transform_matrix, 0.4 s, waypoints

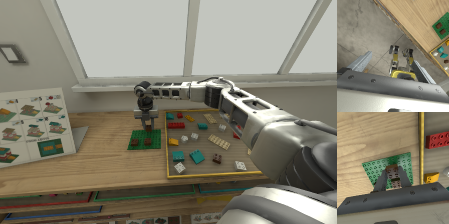R 537 -200 55, -1 0 -100, -50 -87 0, 31. L 338 221 397, 0 0 -100, 0 -100 0, 110. Base. Head -33 35. Camera 114 -48 457, 69 -45 -57, -54 -84 0
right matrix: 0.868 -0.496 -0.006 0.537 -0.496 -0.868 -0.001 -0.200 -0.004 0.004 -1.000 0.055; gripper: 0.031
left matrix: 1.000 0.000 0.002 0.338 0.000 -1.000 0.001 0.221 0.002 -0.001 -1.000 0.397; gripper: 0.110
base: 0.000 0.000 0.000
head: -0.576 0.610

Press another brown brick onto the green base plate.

right matrix: 0.867 -0.499 -0.005 0.537 -0.499 -0.867 -0.001 -0.199 -0.004 0.003 -1.000 0.054; gripper: 0.001
left matrix: 1.000 0.000 0.001 0.338 0.000 -1.000 0.000 0.221 0.001 0.000 -1.000 0.397
